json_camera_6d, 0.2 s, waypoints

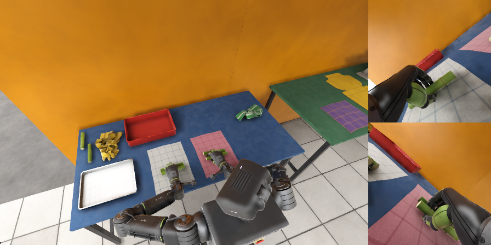R 190 246 1229, -14 19 97, -38 -92 13, 20, tips 17 31 124, 20 66 126, 4 65 125, -13 63 122, -28 62 109. L -70 314 1166, -14 19 97, 24 96 -15, 21, tips 15 -28 125, 21 -64 125, 5 -64 125, -13 -63 121, -28 -62 109. Base. Camera 1909, -2 -67 -74
{"right": {"position": [0.190, 0.246, 1.229], "rotation": [-0.915, 0.347, -0.205, -0.376, -0.918, 0.125], "gripper": 0.020, "thumb": [0.017, 0.031, 0.124], "index": [0.020, 0.066, 0.126], "middle": [0.004, 0.065, 0.125], "ring": [-0.013, 0.063, 0.122], "little": [-0.028, 0.062, 0.109]}, "left": {"position": [-0.070, 0.314, 1.166], "rotation": [0.961, -0.212, 0.177, 0.240, 0.959, -0.152], "gripper": 0.021, "thumb": [0.015, -0.028, 0.125], "index": [0.021, -0.064, 0.125], "middle": [0.005, -0.064, 0.125], "ring": [-0.013, -0.063, 0.121], "little": [-0.028, -0.062, 0.109]}, "base": [0.000, 0.000, 0.000]}

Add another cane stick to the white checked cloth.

{"right": {"position": [0.191, 0.248, 1.230], "rotation": [-0.916, 0.344, -0.208, -0.373, -0.919, 0.124], "gripper": 0.005, "thumb": [0.017, 0.062, 0.111], "index": [0.019, 0.046, 0.119], "middle": [0.004, 0.055, 0.121], "ring": [-0.012, 0.060, 0.121], "little": [-0.028, 0.062, 0.109]}, "left": {"position": [-0.071, 0.316, 1.168], "rotation": [0.959, -0.218, 0.183, 0.247, 0.957, -0.150], "gripper": 0.007, "thumb": [0.015, -0.050, 0.118], "index": [0.021, -0.052, 0.122], "middle": [0.004, -0.060, 0.124], "ring": [-0.012, -0.059, 0.120], "little": [-0.028, -0.062, 0.109]}, "base": [0.000, -0.001, 0.000]}
